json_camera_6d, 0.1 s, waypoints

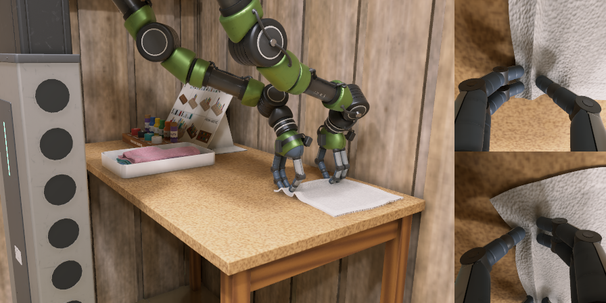R 301 75 1247, 4 97 23, 54 17 -82, 13, tips 0 -15 144, 12 16 146, -12 15 146. L 165 94 1161, 2 97 26, 54 21 -81, 14, tips 0 15 144, 12 -16 146, -12 -14 145. Base. Camera 1167, 1 -97 -22
{"right": {"position": [0.301, 0.075, 1.247], "rotation": [0.841, -0.156, 0.518, 0.539, 0.174, -0.824], "gripper": 0.013, "thumb": [0.000, -0.015, 0.144], "index": [0.012, 0.016, 0.146], "middle": [-0.012, 0.015, 0.146]}, "left": {"position": [0.165, 0.094, 1.161], "rotation": [0.840, -0.153, 0.521, 0.543, 0.205, -0.814], "gripper": 0.014, "thumb": [0.000, 0.015, 0.144], "index": [0.012, -0.016, 0.146], "middle": [-0.012, -0.014, 0.145]}, "base": [0.000, 0.000, 0.000]}

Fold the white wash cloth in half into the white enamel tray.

{"right": {"position": [0.300, 0.080, 1.247], "rotation": [0.841, -0.153, 0.519, 0.539, 0.173, -0.824], "gripper": 0.000, "thumb": [0.000, -0.001, 0.138], "index": [0.012, 0.005, 0.141], "middle": [-0.012, 0.004, 0.142]}, "left": {"position": [0.164, 0.098, 1.163], "rotation": [0.840, -0.149, 0.522, 0.542, 0.209, -0.814], "gripper": 0.000, "thumb": [0.000, 0.002, 0.138], "index": [0.012, -0.005, 0.142], "middle": [-0.012, -0.005, 0.142]}, "base": [0.000, 0.001, 0.000]}
